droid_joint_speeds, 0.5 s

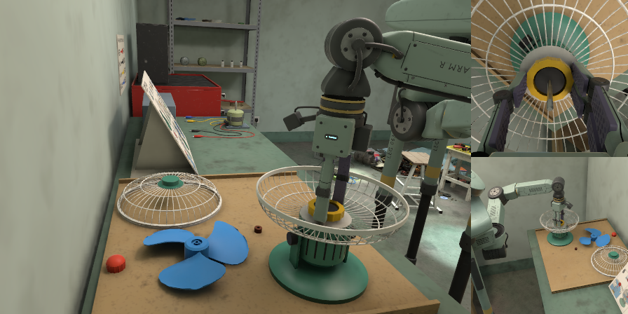R joints -73 104 76 105 72 99 22, 668 146 139, 0 0 -100, -84 -55 0, 55. Torso joints 619. Base. Camera 1044 502 380, -46 -82 -33, -88 47 5

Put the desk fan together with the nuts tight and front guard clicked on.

[0.01, -0.02, 0.00, 0.00, 0.01, 0.01, 2.19, 0.64, 0.002, 0.000, 0.000, 0.000]
